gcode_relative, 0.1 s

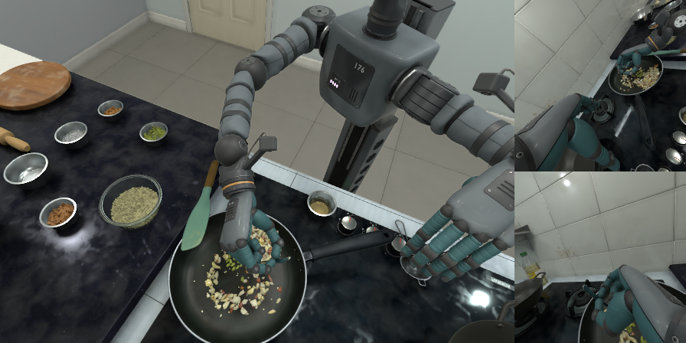R 543 268 137, -23 81 -55, 89 40 22, 0, tips 18 35 107, 19 52 108, 6 44 67, -10 42 60, -21 41 54. L 350 386 246, 0 0 -100, -100 0 0, 96, tips 15 12 123, 21 -106 124, 4 -106 125, -13 -107 122, -28 -104 102. Camera 676 376 628, -36 -47 -80, -82 57 3

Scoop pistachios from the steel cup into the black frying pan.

T1 G91 G1 X3.1 Y-2.0 Z1.4 A1.6 B1.5 C-0.7 S0.5
